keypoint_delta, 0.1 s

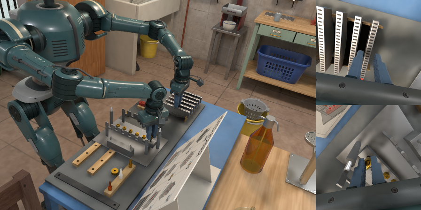R 42 690 808, 0 100 0, -86 0 -52, 13. L 159 672 1030, 0 100 0, -48 0 -88, 22. Base. Camera 759, 6 56 83, 100 -10 0

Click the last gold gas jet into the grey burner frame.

R500501500489500493511500507 L499508501500500500500500500
